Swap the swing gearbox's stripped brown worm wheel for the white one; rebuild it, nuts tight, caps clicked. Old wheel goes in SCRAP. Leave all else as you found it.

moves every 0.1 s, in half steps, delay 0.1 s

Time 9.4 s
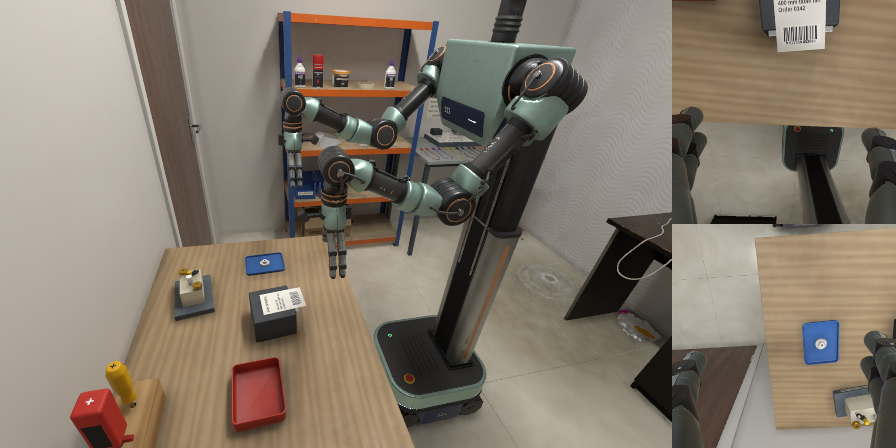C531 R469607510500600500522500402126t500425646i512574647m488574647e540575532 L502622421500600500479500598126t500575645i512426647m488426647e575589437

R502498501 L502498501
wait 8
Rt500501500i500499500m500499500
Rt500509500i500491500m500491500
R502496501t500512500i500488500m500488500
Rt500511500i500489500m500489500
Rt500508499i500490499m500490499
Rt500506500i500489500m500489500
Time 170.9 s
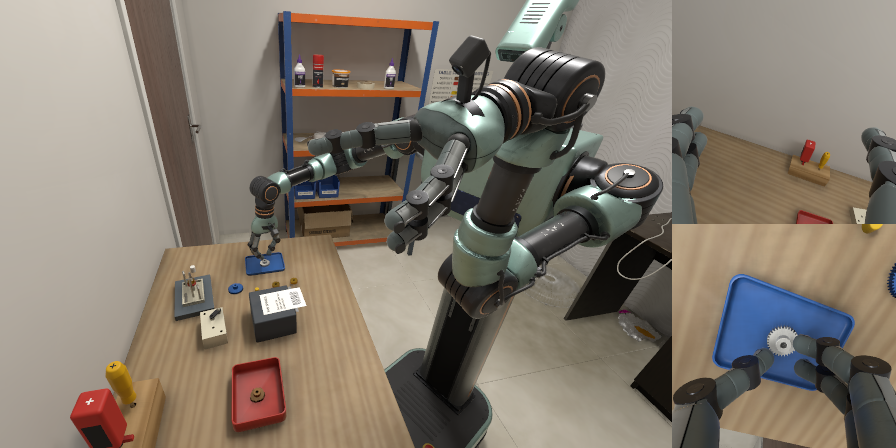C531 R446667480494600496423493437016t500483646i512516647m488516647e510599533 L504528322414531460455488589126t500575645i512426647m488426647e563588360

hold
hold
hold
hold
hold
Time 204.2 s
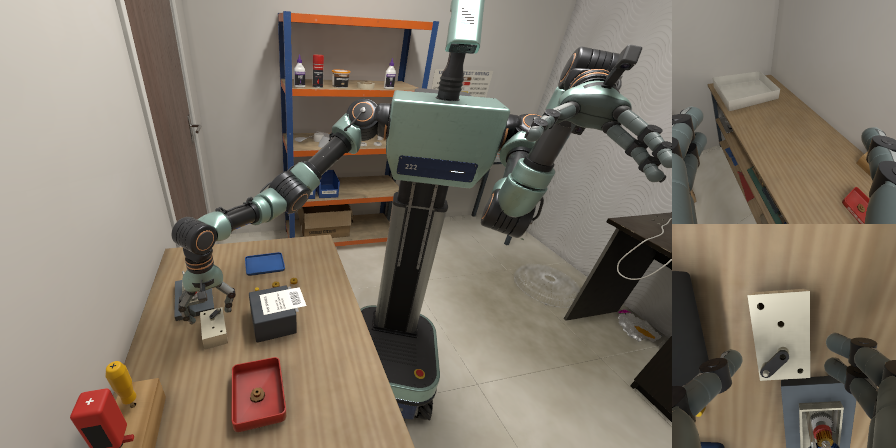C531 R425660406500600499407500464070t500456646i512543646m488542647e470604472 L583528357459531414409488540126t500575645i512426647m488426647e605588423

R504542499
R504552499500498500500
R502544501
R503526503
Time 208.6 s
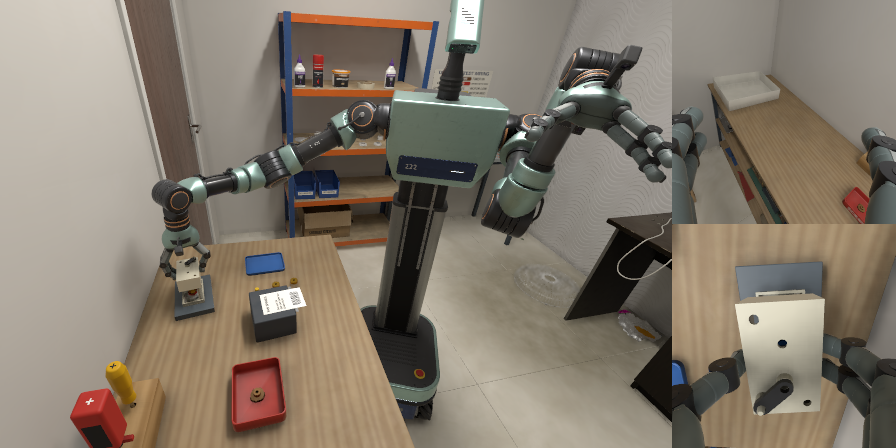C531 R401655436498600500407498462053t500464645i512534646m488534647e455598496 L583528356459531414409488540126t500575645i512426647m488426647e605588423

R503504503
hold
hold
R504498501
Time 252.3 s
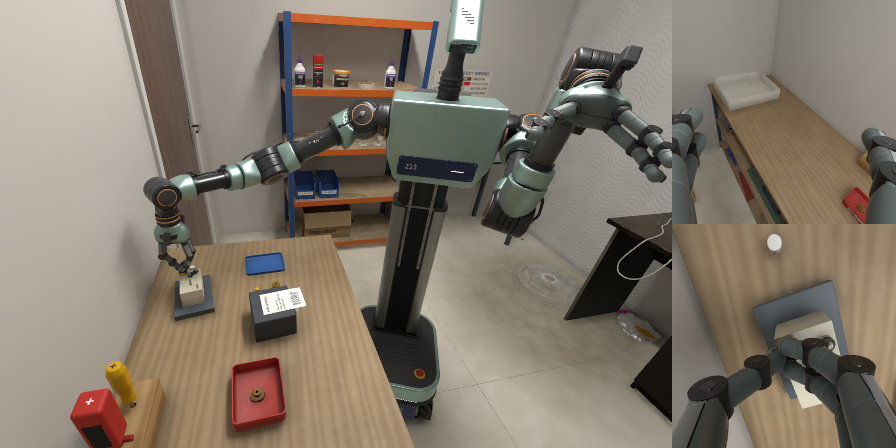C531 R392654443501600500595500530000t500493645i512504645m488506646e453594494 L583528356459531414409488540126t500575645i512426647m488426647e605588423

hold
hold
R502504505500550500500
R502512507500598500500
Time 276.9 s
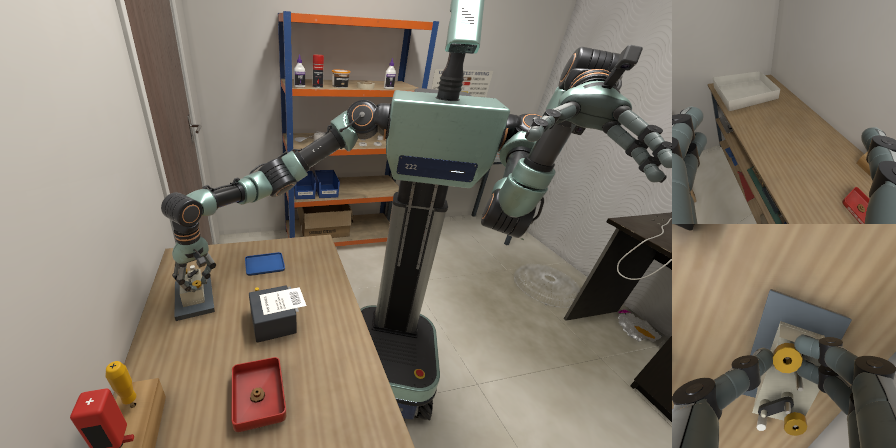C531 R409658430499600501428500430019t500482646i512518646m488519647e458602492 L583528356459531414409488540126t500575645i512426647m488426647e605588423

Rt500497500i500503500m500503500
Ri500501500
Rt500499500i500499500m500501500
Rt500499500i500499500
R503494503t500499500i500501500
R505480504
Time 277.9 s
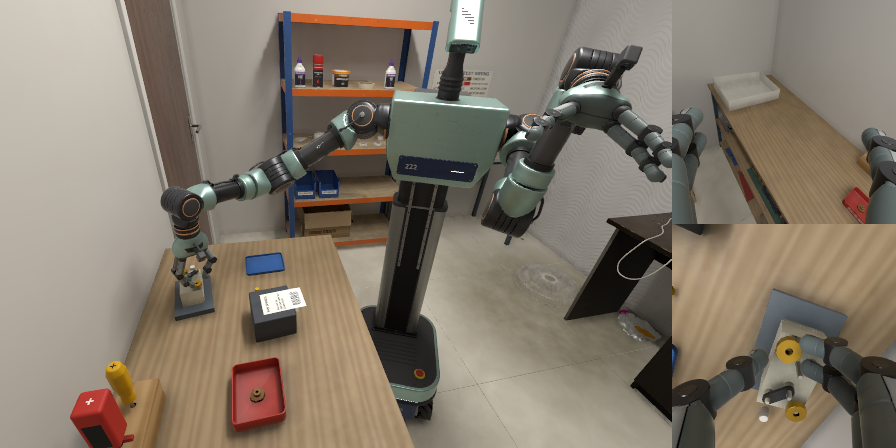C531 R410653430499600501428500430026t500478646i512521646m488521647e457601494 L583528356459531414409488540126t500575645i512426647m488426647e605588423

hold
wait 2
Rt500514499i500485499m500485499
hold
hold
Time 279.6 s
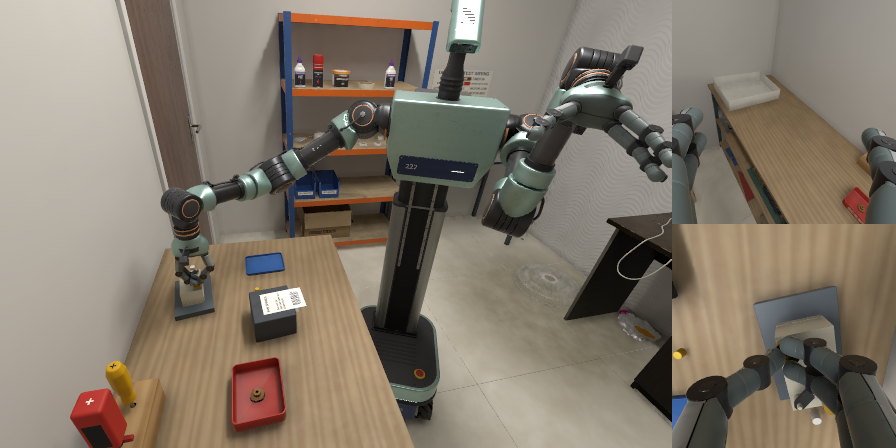C531 R409654429499600499400499501000t500492645i512505645m488506645e457601493 L584528357459531414409488540126t500575645i512426647m488426647e605588423

R503508499501622498500m500500501
R501508498499624497500t500501499i500505502m500500502
R501508498499624497500t500502499i500506503
R500508500501620498500i500506503m500501503
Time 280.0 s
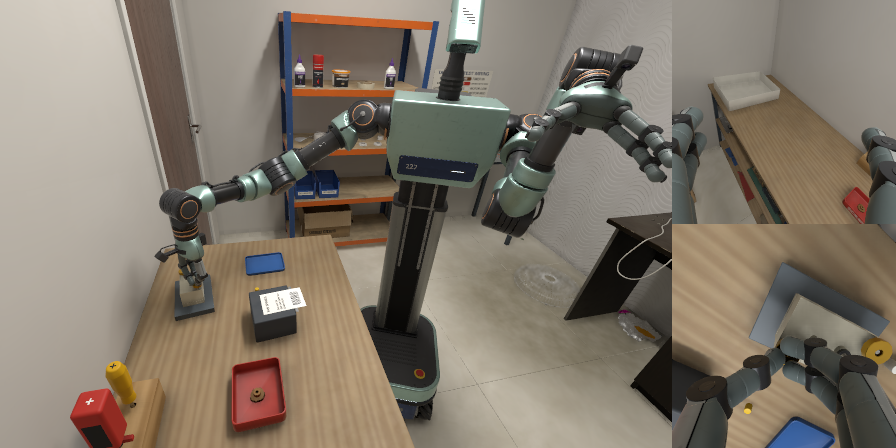C531 R409654428500600499437500578000t500492645i512506645m488506645e458601492 L584528357459531414409488540126t500575645i512426647m488426647e605588423

R498506499500622500500
R497500501500620500500
R499492502500608500500t500499500i500499499m500501499
R501492503500532500500i500496498m500501498
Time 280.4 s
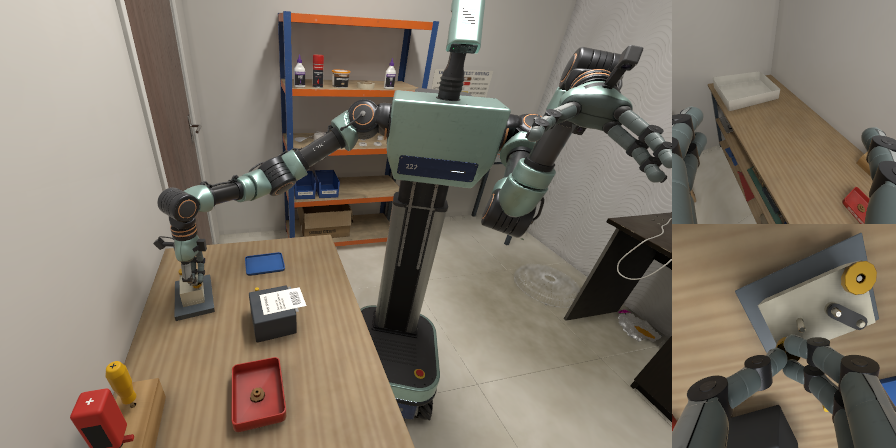C531 R408654428500600500515500599000t500494644i512509647m488506647e458601491 L583528356459531414409488540126t500575645i512426647m488426647e605588423

R504492501500442500500m500500497
R508494503500392500500i500499499m500500499
R509494503499382502500
R509496505499378502500i500501500m500500501
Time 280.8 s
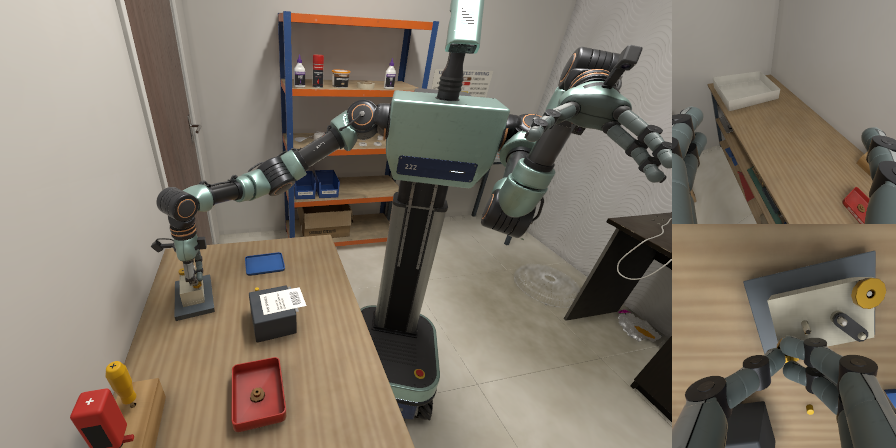C531 R409653428500600500457500590000t500492644i512506645m488506644e458601491 L584528356459531414409488540126t500575645i512426647m488426647e605588423

R506498506500380500500
R504498506500380500500i500500501
R504496508500378500500
R504496508500380500500
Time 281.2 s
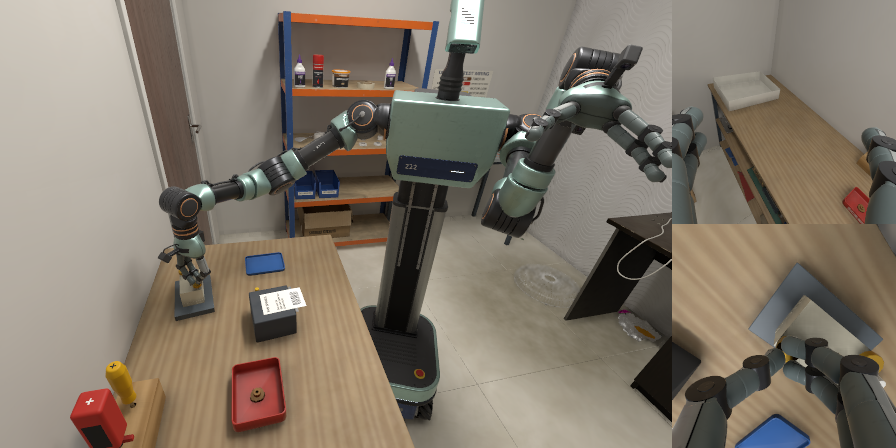C531 R409653429500600500403500525000t500492644i512506646m488506645e457601493 L583528356459531414409488540126t500575645i512426647m488426647e605588423

R504496508500380500500
R502498507499378502500
R500498506499376502500
R500498506500380500500
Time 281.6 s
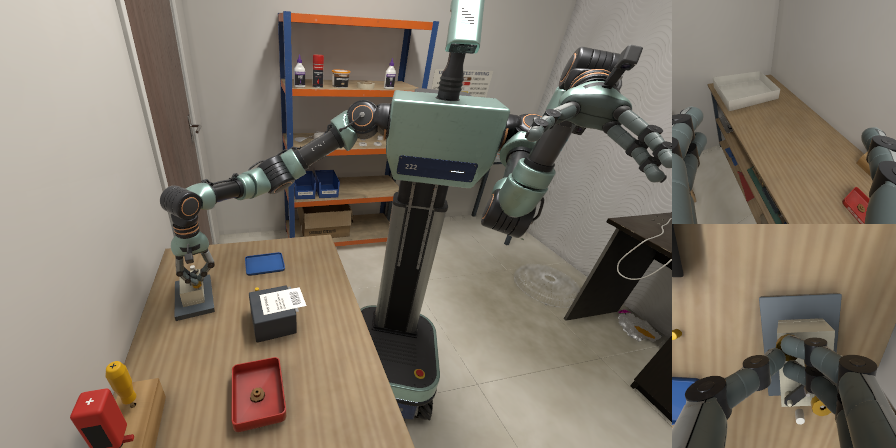C531 R409653430500600499419499441000t500492644i512506646m488506645e457601495 L583528356459531414409488540126t500575645i512426647m488426647e605588423

R498496506500386500500
R499496504499384502500
R499496502499384502500
R499496502502386501500
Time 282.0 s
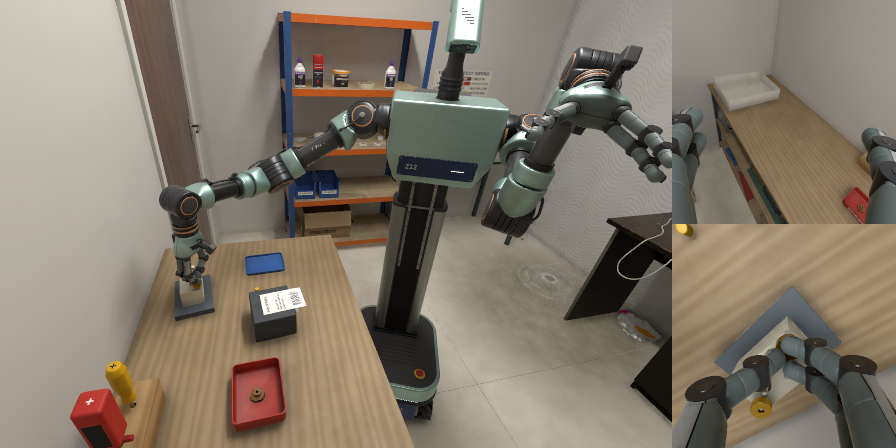C531 R408653430500600499489499401000t500492644i512506646m488506645e456600495 L583528356459531414409488540126t500575645i512426647m488426647e605588423

R497496501502384501500
R497498501499386502500
R500498500500384500500
R500496500500384500500
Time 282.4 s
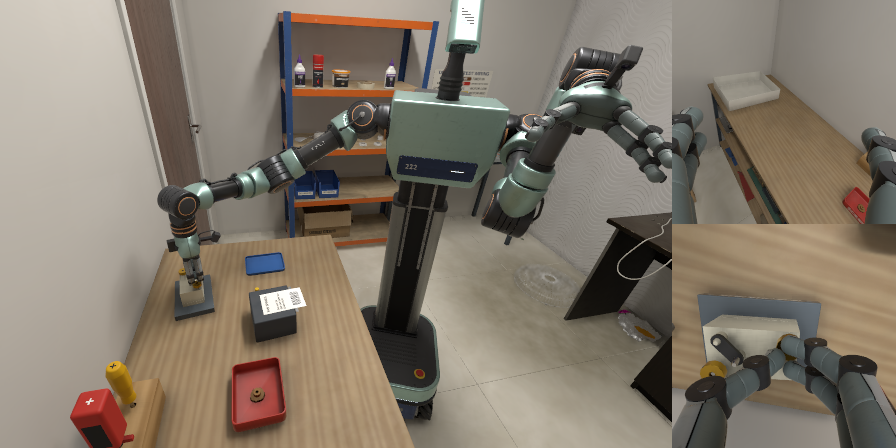C531 R407653430500600500566500425000t500492644i512506646m488506645e457600493 L583528356459531414409488540126t500575645i512426647m488426647e605588423

R501496498500384500500
R501498498499386502500
R503498497499382502500
R503498497499382502500
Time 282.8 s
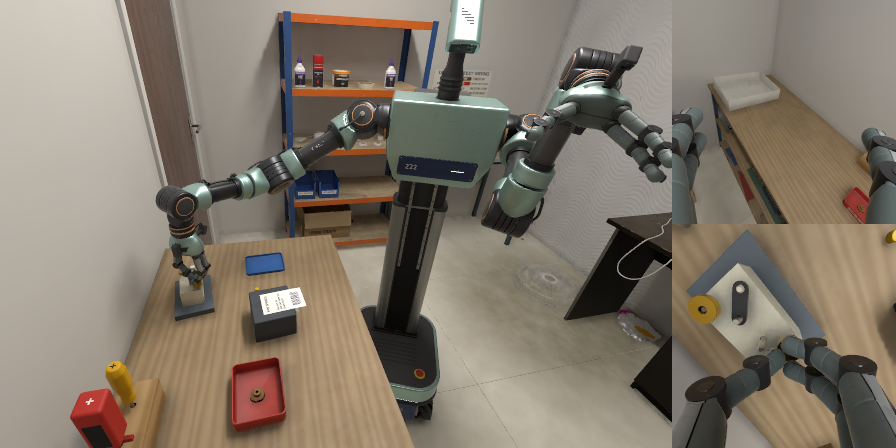C531 R407653429500600500600500499000t500492644i512506646m488506645e457600492 L583528356459531414409488540126t500575645i512426647m488426647e605588423

R503498497499384502500
R504498499499398502500
R504498499500442500500
R504498501500482500500
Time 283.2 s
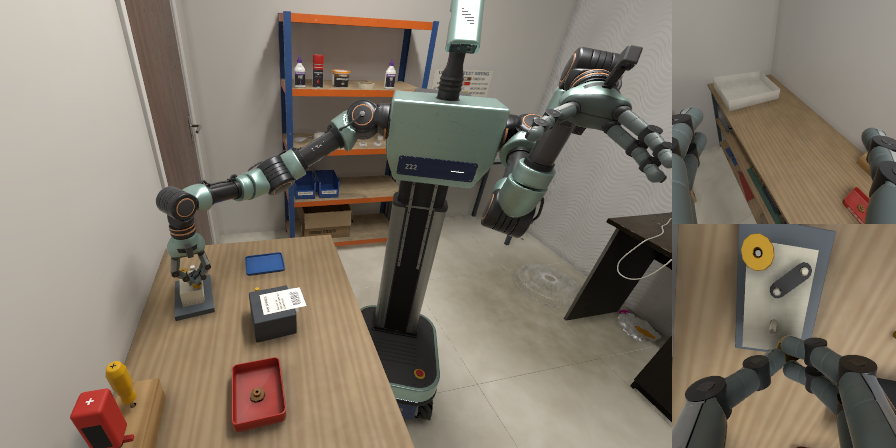C531 R407653429500600499580500561000t500492644i512506646m488506645e457600491 L583528356459531414409488540126t500575645i512426647m488426647e605588423

hold
R501496503
R501498504500518500500
R502506505500560500500
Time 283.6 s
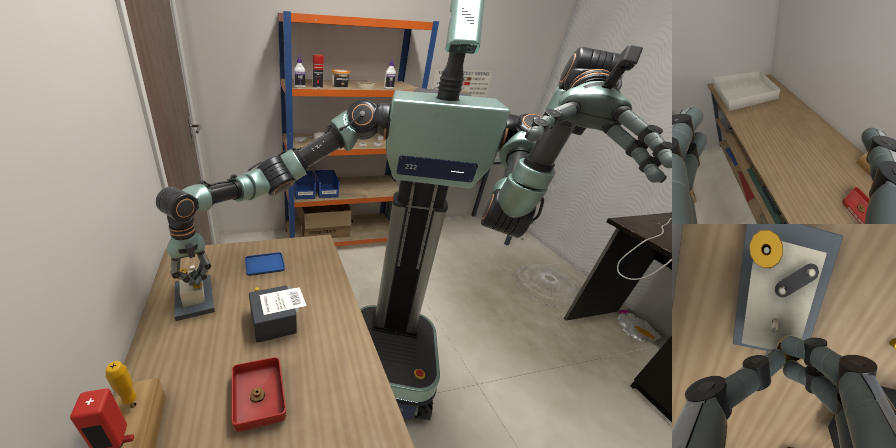C531 R407654429500600499581500558000t500492644i512506646m488506645e457600491 L583528356459531414409488540126t500575645i512426647m488426647e605588423

R504512508500598500500
R504508508500614500500
R502506507500618500500i500503501
R502506507501618498500i500506502m500500502
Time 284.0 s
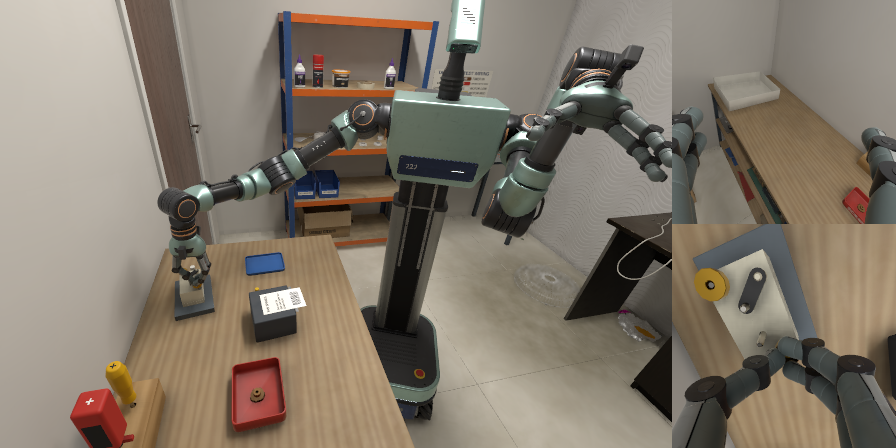C531 R407654430500600499599500486000t500492644i512504645m488506645e457601492 L584528357459530414409488540126t500575645i512426647m488426647e605588423

R502506507501620498500i500509502m500501502
R504506508501618498500i500510503
R504508508500616500500i500509503m500501502
R506508506500618500500i500506503
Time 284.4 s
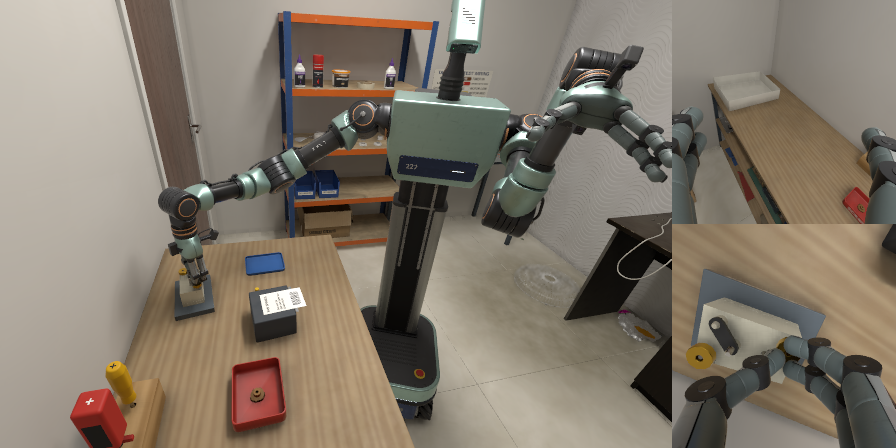C531 R408654430500600499555499416000t500492644i512509646m488506646e457601494 L584528356459531414409488540126t500575645i512426647m488426647e605588423

R507508505501618498500
R507510505501618498500
R506510502501616498500
R506510502501616498500
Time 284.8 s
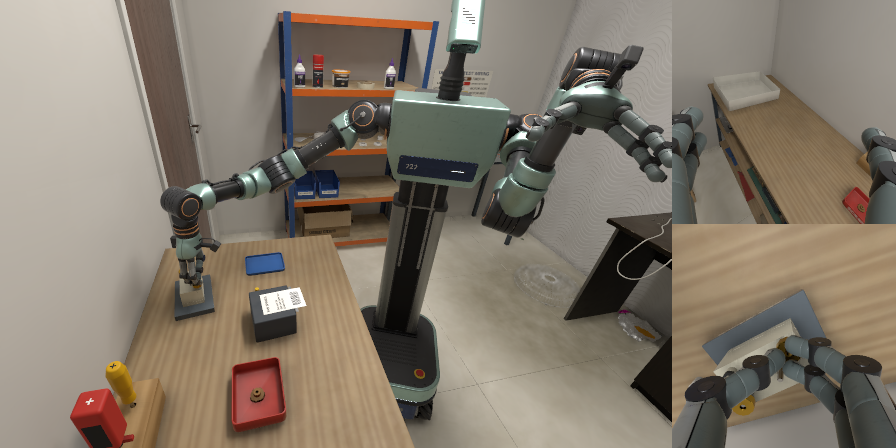C531 R409654430499600499474499403000t500492644i512509646m488506646e457601494 L584528356459531414409488540126t500575645i512426647m488426647e605588423

R506510502501620498500
R506510502501620498500
R506510500501620498500
R504510499501620498500
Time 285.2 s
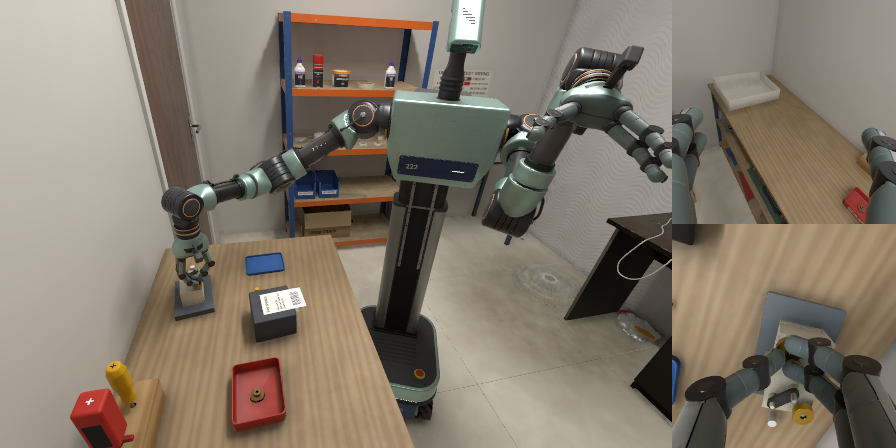C531 R409654430499600499411499455000t500492644i512509646m488506646e457601494 L584528356459531414409488540126t500575645i512426647m488426647e605588423

R504510499501620498500
R503510499499620497500
R502510501499620497500
R500510500501622498500
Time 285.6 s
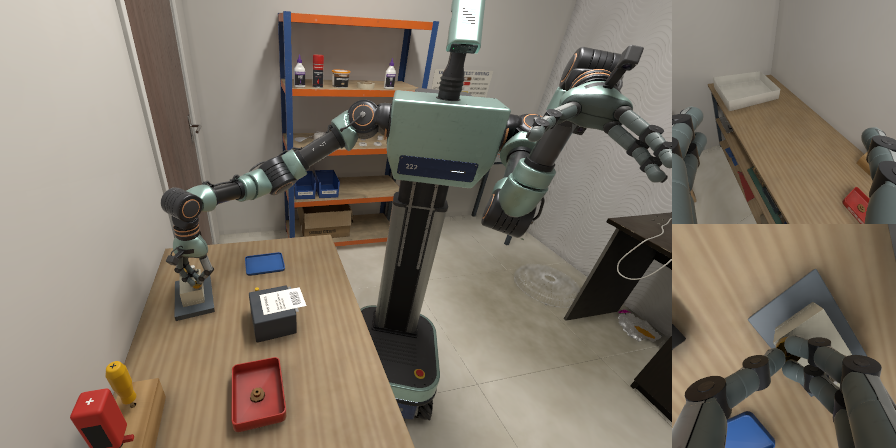C531 R409654429499600499408500539000t500492644i512509646m488505646e457601493 L584528356459531414409488540126t500575645i512426647m488426647e605588423

R500510500501624498500
R500506500501626498500
R500496500499620497500
R501492503499584497500
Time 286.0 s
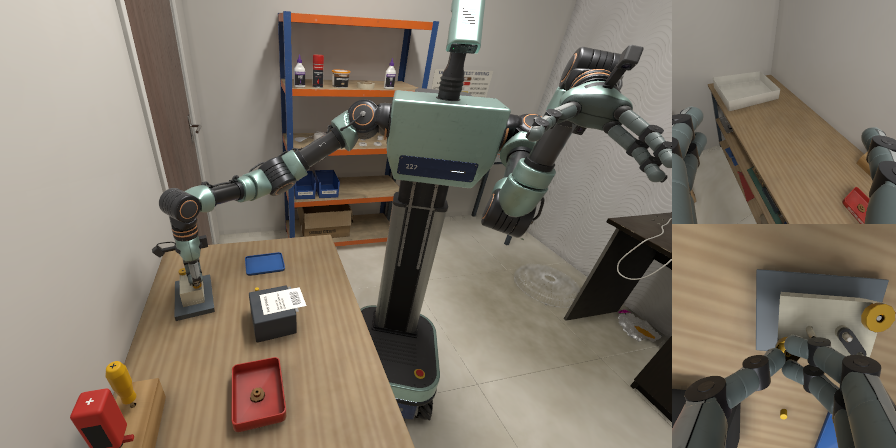C531 R409654428500600500471500596000t500492644i512510647m488506647e458601491 L584528356459531414409488540126t500575645i512426647m488426647e605588423

R503492503500496500500i500494498m500500498
R507492505501416503500i500488495
R509494505499380502500i500490496
R506496506500378500500i500498499
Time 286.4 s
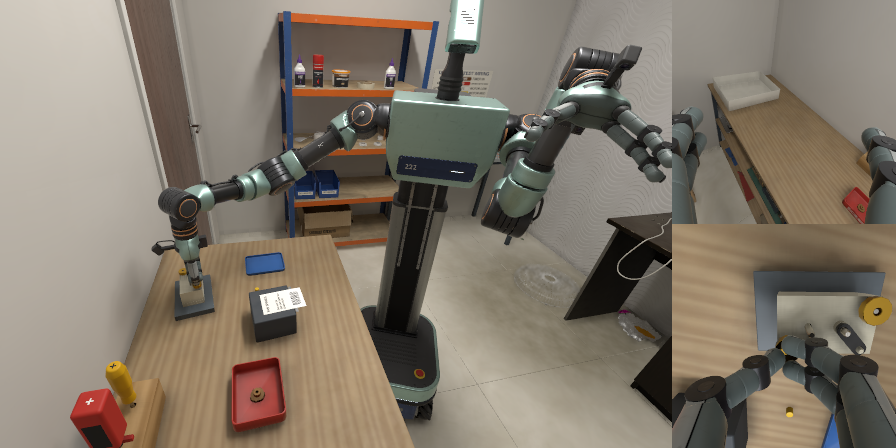C531 R409653429500600500438500578000t500492644i512503644m488506645e457601493 L583528356459531414409488540126t500575645i512426647m488426647e605588423

R504496506500378500500i500503501
R504498506500376500500
R504498508499378502500m500500501
R504498508499380502500
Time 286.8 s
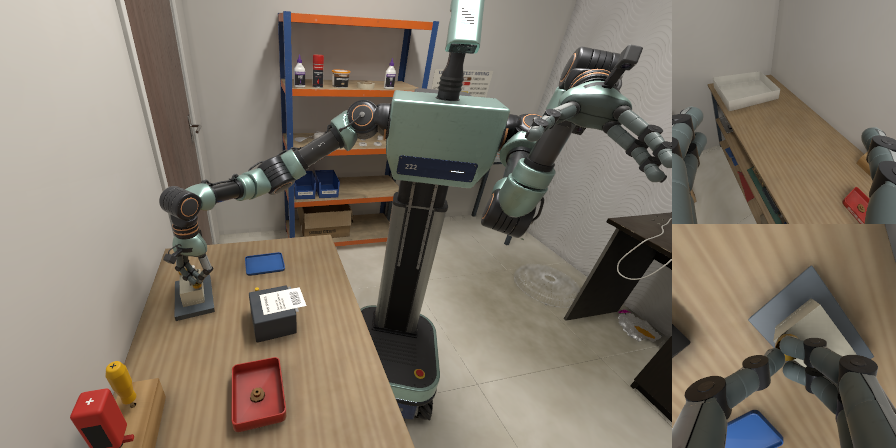C531 R409653429500600500400500503000t500492644i512505645m488506645e457601494 L583528356459531414409488540126t500575645i512426647m488426647e605588423

R502496507500380500500
R500496506500382500500
R500496506499382502500
R498498506499382502500
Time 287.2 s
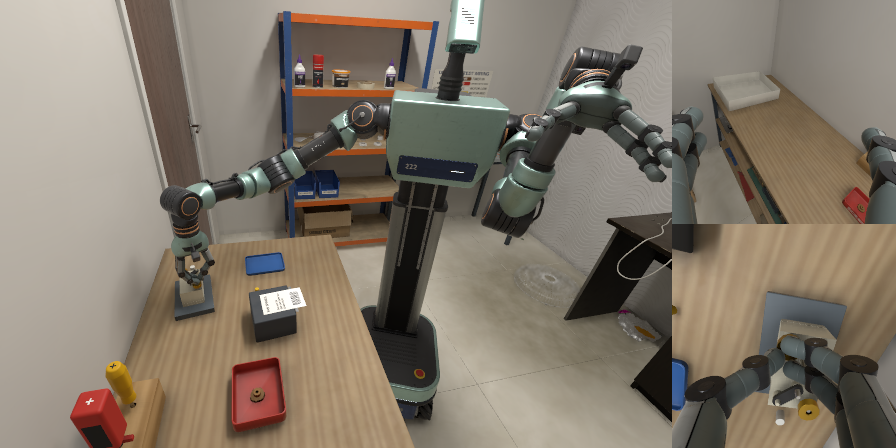C531 R409653430500600499432499427000t500492644i512506645m488506646e457601495 L583528356459531414409488540126t500575645i512426647m488426647e605588423

R499498504502382501500
R499496502502384501500
R499496502499384502500
R497496501499384502500
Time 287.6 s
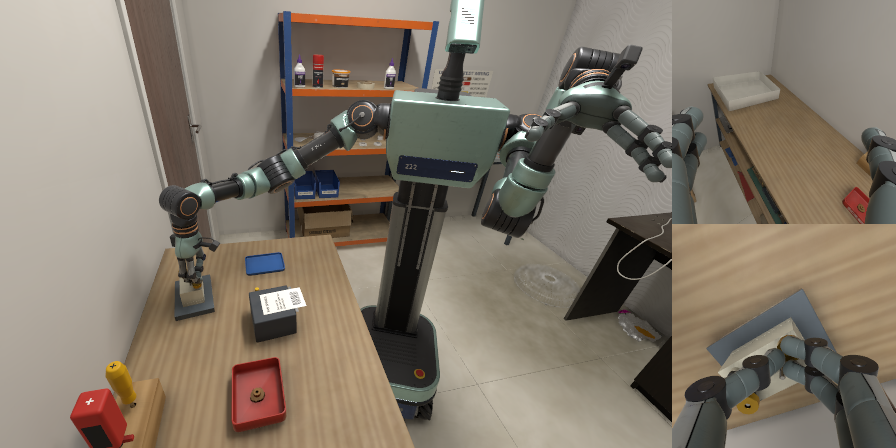C531 R408653431500600500509500400000t500492644i512506645m488506646e457600495 L583528356459531414409488540126t500575645i512426647m488426647e605588423

R497498501500382500500
R498498499500382500500
R500496500499384502500
R501496498499382502500
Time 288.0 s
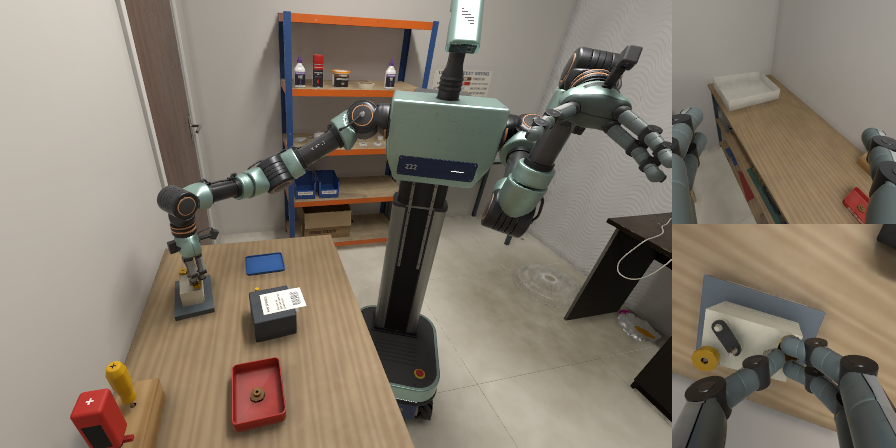C531 R407653430500600499581500441000t500492644i512506645m488506646e457600493 L583528356459531414409488540126t500575645i512426647m488426647e605588423

R501496498499380502500
R503498497502384501500
R503498497501384503500
R505498498499384502500
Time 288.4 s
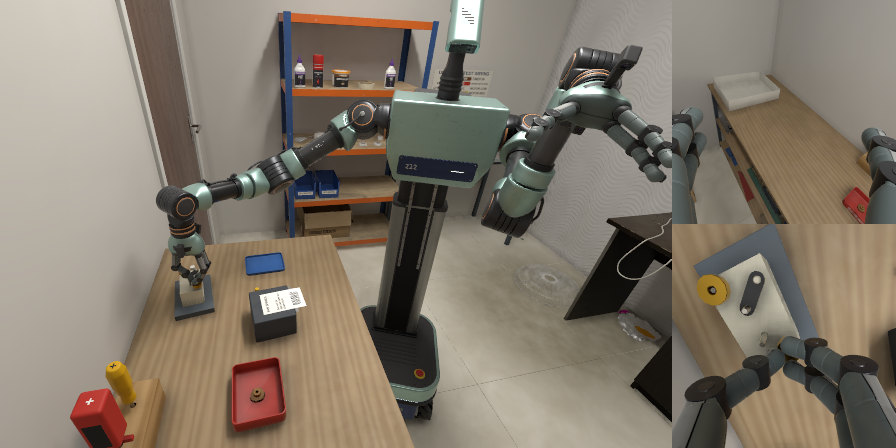C531 R407653429500600500598500522000t500492644i512506645m488506646e457600492 L583528356459531414409488540126t500575645i512426647m488426647e605588423

R504498499500404500500
R504498501500448500500
hold
hold
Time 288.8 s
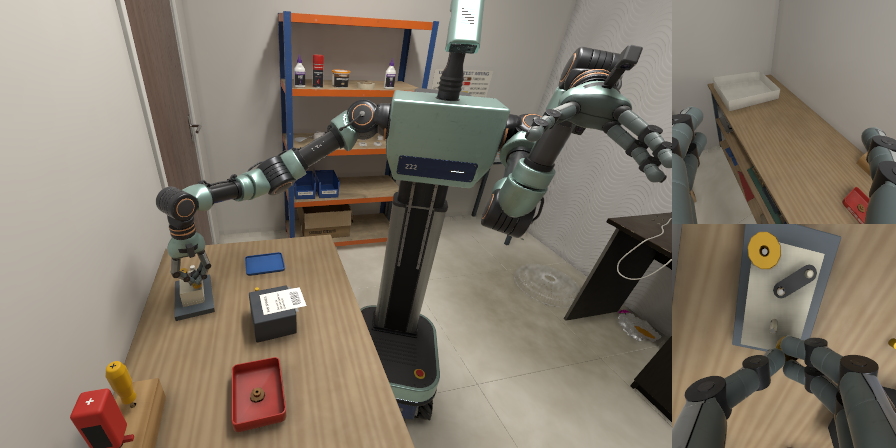C531 R407654429500600500578500562000t500492644i512506645m488506646e457600491 L583528356459531414409488540126t500575645i512426647m488426647e605588423

R501506503500550500500
R501514504500600500500
R502512505500620500500
R502508507500622500500
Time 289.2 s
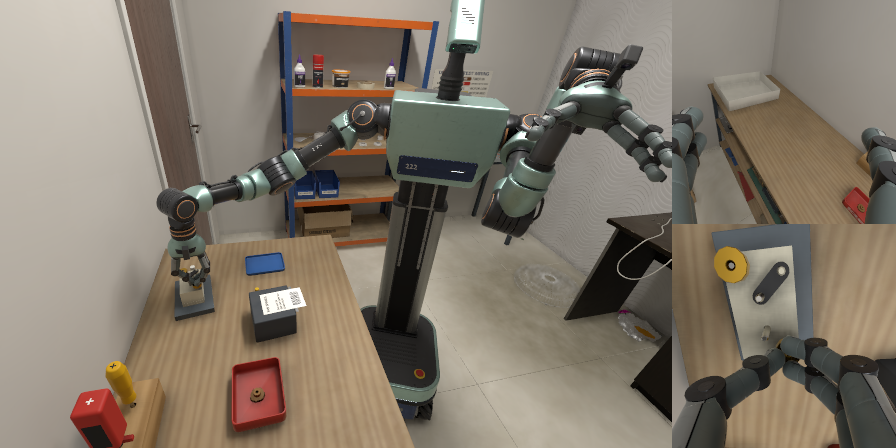C531 R408655429500600499599500510000t500492644i512505645m488505645e457601491 L584528357459530414409488540126t500575645i512426647m488426647e605588423

R502508505501618498500i500502501m500501501
R502508507501616498500i500503502m500502501
R502508507502618501500i500504503m500503502
R504508506502618501500i500506504m500504503
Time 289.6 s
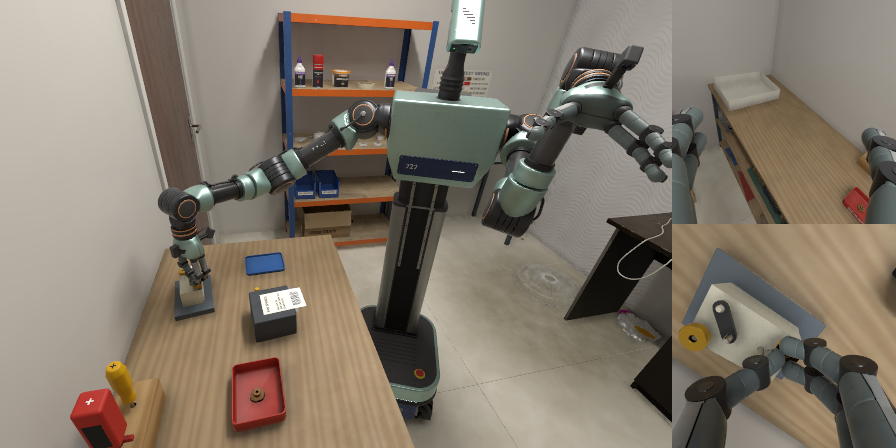C531 R408655430500600500574500433000t500492644i512505645m488506645e457601492 L584528356459531414409488540126t500575645i512426647m488426647e605588423

R504508506500620500500i500507504m500504503
R507508505501620498500i500508504
R507510505501618498500
R508510503500618500500
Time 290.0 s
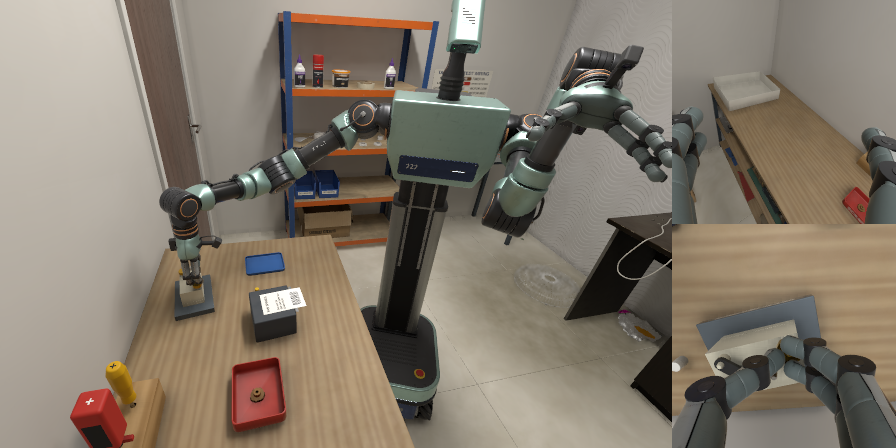C531 R409654430500600500498500400000t500492644i512506646m488507646e457601493 L584528357459531414409488540126t500575645i512426647m488426647e605588423

R506510500500618500500
R506510500501618498500
R504510499501618498500
R504510499501618498500
